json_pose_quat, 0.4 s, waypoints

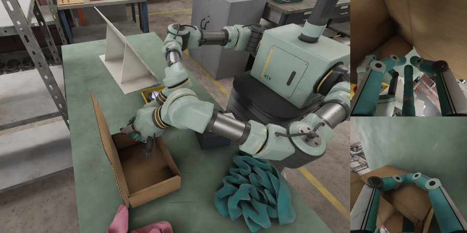R 674 -82 893, 60 -5 -80, -64 57 -51, 8, tips 0 -10 143, 4 -1 145, -19 10 146. L 724 -34 983, 46 -58 -68, 88 22 41, 9, tips 0 12 147, 11 -7 147, -11 -6 147. Base. Camera 809 388 1460, -36 -61 -71, -87 49 3
{"right": {"position": [0.674, -0.082, 0.893], "rotation": [0.270, -0.432, 0.844, -0.166], "gripper": 0.008, "thumb": [0.000, -0.010, 0.143], "index": [0.004, -0.001, 0.145], "middle": [-0.019, 0.010, 0.146]}, "left": {"position": [0.724, -0.034, 0.983], "rotation": [0.398, 0.620, 0.673, -0.060], "gripper": 0.009, "thumb": [0.000, 0.012, 0.147], "index": [0.011, -0.007, 0.147], "middle": [-0.011, -0.006, 0.147]}, "base": [0.000, 0.000, 0.000]}

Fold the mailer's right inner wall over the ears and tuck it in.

{"right": {"position": [0.674, -0.083, 0.892], "rotation": [0.271, -0.432, 0.844, -0.165], "gripper": 0.009, "thumb": [0.000, 0.003, 0.135], "index": [-0.021, -0.005, 0.129], "middle": [0.008, -0.011, 0.125]}, "left": {"position": [0.734, -0.087, 0.965], "rotation": [0.452, 0.592, 0.660, -0.094], "gripper": 0.000, "thumb": [0.000, 0.005, 0.144], "index": [0.003, -0.002, 0.142], "middle": [-0.002, -0.001, 0.143]}, "base": [0.000, 0.000, 0.001]}
